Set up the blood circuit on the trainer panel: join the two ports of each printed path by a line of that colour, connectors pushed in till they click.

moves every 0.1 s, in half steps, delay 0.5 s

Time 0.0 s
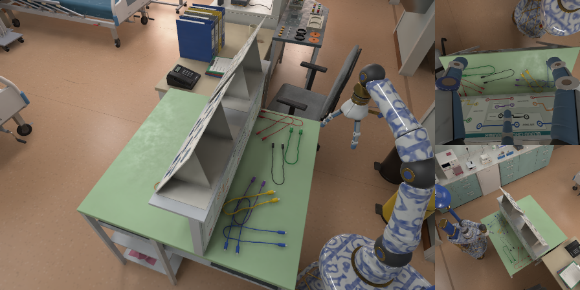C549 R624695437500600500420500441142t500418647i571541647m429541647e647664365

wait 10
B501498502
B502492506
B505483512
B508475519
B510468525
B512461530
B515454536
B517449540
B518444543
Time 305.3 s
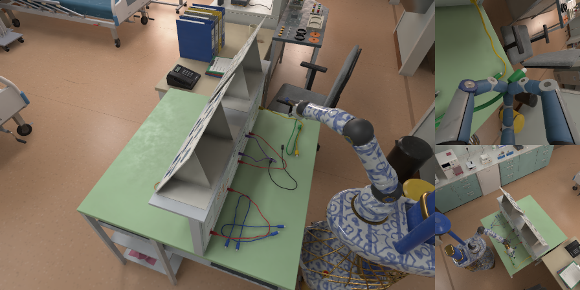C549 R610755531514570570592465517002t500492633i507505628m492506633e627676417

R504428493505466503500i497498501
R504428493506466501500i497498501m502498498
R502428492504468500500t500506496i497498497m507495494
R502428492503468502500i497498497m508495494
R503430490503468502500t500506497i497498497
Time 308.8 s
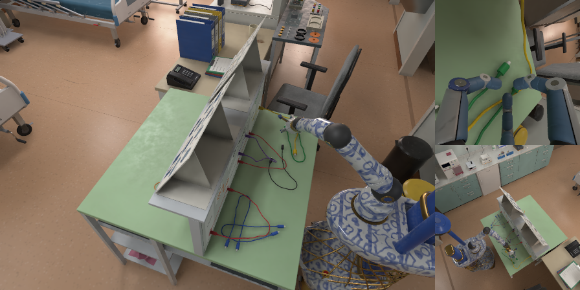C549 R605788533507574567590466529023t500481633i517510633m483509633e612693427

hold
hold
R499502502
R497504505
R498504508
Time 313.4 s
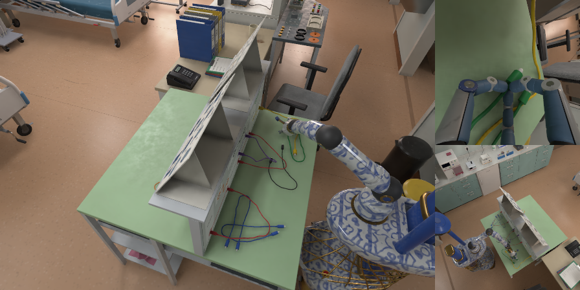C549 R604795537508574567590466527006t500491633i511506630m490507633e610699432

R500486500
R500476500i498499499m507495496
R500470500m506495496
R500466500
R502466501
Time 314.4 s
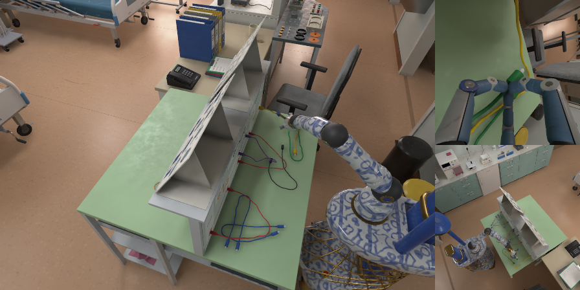C549 R603786537508574567590466527004t500492633i509505630m491507633e612694430

R500516500
R500530500
R500536500
R500536500m506495496
R500534500
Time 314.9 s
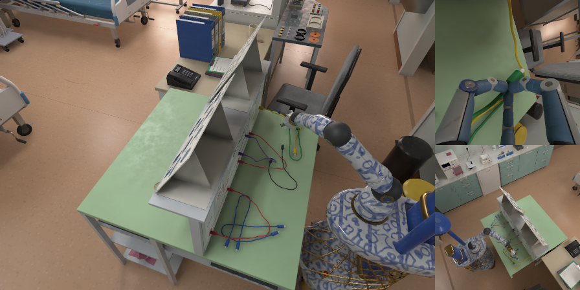C549 R603782537508574567590466527004t500492633i509505630m491507633e614692429

R500530500
R501528498
R501524498
R500520500
R500518500
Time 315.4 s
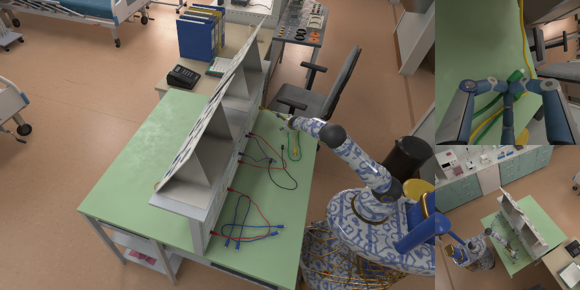C549 R603790537508574567590466527004t500492633i509505630m491507633e611696430

R500510500t500502498i501501501m504496497
Rt500497499i503502502m500499498
Rt500494499i504502503m497500499
Rt500494499m497501499
Rt500495499m497501499
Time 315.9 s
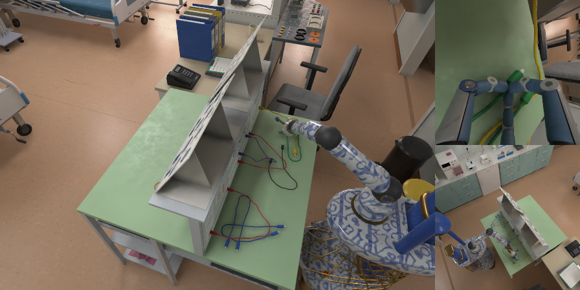C549 R603797537508574567590466527004t500492633i509505630m491507633e609700432

Rt500497500i501501500
Rt500496500i504502500m496502500
hold
hold
Ri501501500
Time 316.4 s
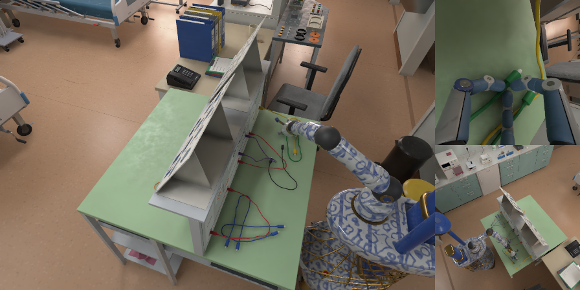C549 R603798537508574567590466527012t500486632i513507632m488507632e608701432

hold
R501498498
R503490495504498500500
R503482490507496500500
R504478489508496498500
R504480489508496498500
R504488493
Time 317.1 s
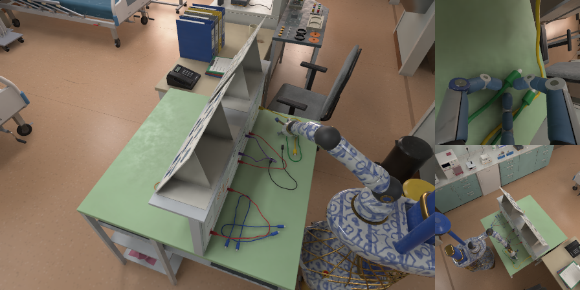C549 R603798537508574567590466527021t500481632i516509632m484509632e608701432

R501496498502500501500
hold
hold
hold
R501502503
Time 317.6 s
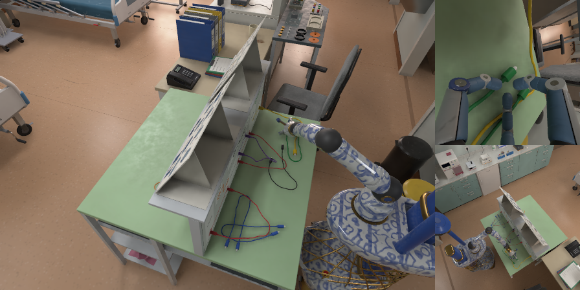C549 R604794535506570571589464528022t500481632i516509632m484509632e607699427

R499506506
R499508506500502500500
R499506506
R498504508
R499506506500502500500
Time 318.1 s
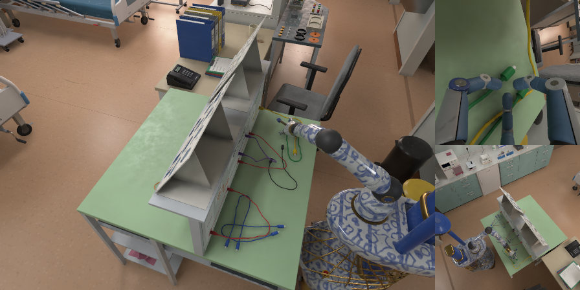C549 R605793535506570571589464528022t500481632i516509632m484509632e607699426

R499508506
R497506505
R498506503
R499506502
R500506500
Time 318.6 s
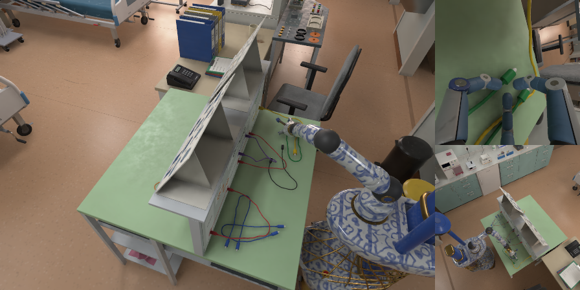C549 R604795537507570571589464527022t500481632i516509632m484509632e607701428

R500506500
R500506500
R500504500
R500504500
R500506500
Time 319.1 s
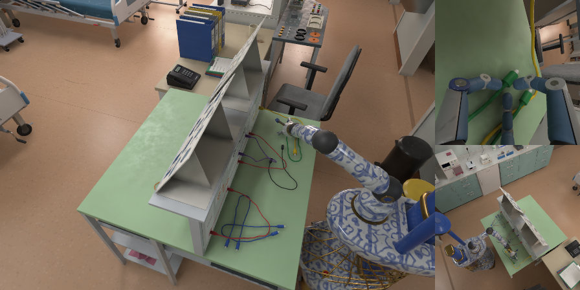C549 R604797538507570571590464526022t500481632i516509632m484509632e606703429

R500506500
R500500500
Rt500499501
hold
Rt500498501
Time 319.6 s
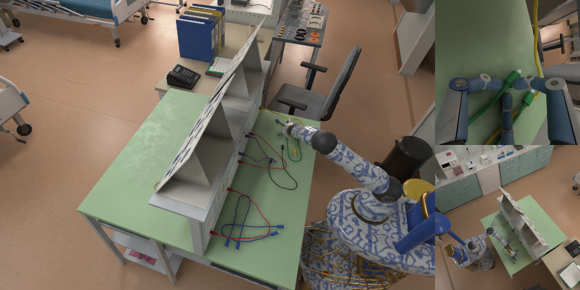C549 R604799538507570571590464526021t500481632i516509632m484509632e605704429

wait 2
R502502501t500505500i496498500m504498500
R502504501
R502506501i496498500
R500506500t500504500i496497500m504497500
Rt500504500i500499500m504497500
hold
Rt500504500i500499500m504498500
Rt500505500i499499500m504497500
